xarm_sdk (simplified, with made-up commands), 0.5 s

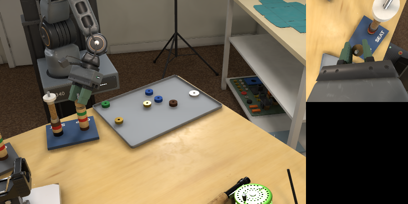R 421 -4 136, 39 -52 -76, -80 -60 0, 29. Base. Camera 1396 -92 729, -79 28 -55, 36 93 -4
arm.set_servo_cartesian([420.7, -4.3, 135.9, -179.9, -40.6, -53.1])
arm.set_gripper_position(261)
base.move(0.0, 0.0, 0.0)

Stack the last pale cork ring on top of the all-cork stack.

arm.set_servo_cartesian([421.0, -4.2, 126.6, -179.9, -40.6, -53.2])
arm.set_gripper_position(379)
